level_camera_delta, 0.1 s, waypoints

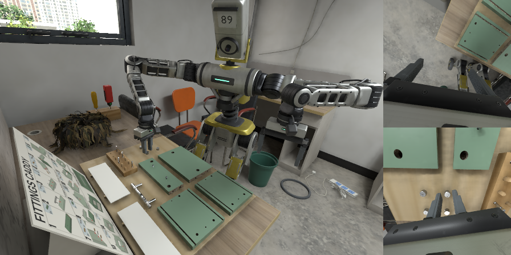R -182 497 775, 0 100 0, -54 0 -84, 26. L 310 342 537, 0 100 0, -84 0 55, 110. Base. Camera 533, 3 43 90, 100 -6 0

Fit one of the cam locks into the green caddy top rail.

R500507500500500500500 L500500500
